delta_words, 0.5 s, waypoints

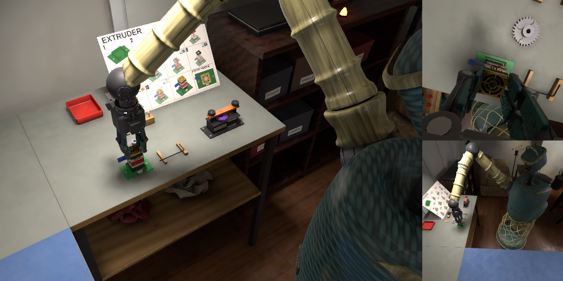R -215 796 813, -1 100 1, 83 0 56, 39. Base. Camera 895, 2 68 73, 100 -2 0

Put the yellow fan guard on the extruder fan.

R down 5 tipaway 0 close 6 B500500500
